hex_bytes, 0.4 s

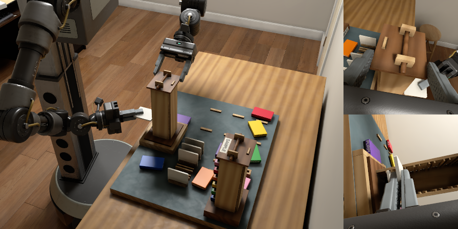R -113 829 999, 96 0 27, 0 -100 1, 4. L -9 667 1000, -34 47 -81, -92 0 39, 81. Base. Camera 1756, 0 64 77, 100 0 0

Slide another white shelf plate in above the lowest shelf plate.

79E7FB877800800800FF98008008008008008005AA800800800
